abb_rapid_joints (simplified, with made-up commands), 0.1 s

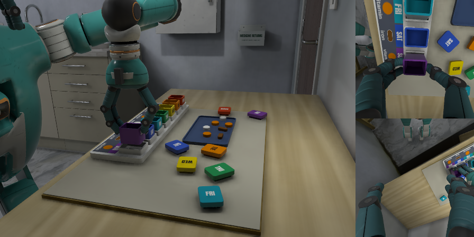R joints 153 54 -77 99 131 -101 -6, 371 -36 307, 0 0 -100, 0 100 0, 126, tips 0 -75 146, 12 74 147, -12 74 147. L joints 119 82 -80 123 -76 86 93, 431 213 82, 0 0 -100, 90 44 1, 41, tips 0 29 145, 12 -29 146, -12 -29 147. Torso joints 383. Base. Camera 923 -162 310, -65 69 -33, 73 68 -3
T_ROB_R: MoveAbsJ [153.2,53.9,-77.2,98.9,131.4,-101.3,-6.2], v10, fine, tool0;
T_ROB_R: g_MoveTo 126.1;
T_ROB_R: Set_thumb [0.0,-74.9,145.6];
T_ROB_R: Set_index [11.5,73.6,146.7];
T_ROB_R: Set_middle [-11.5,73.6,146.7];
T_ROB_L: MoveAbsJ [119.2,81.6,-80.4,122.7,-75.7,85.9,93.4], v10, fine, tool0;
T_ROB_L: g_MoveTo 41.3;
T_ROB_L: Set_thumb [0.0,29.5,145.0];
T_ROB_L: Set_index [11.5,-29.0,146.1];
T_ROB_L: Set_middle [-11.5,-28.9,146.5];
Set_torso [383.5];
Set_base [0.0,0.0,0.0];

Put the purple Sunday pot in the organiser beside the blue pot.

T_ROB_L: MoveAbsJ [119.0,81.5,-80.5,122.7,-75.9,85.7,93.6], v10, fine, tool0;
T_ROB_L: g_MoveTo 26.6;
T_ROB_L: Set_thumb [0.0,11.8,140.1];
T_ROB_L: Set_index [11.5,-16.0,142.8];
T_ROB_L: Set_middle [-11.5,-14.9,143.4];
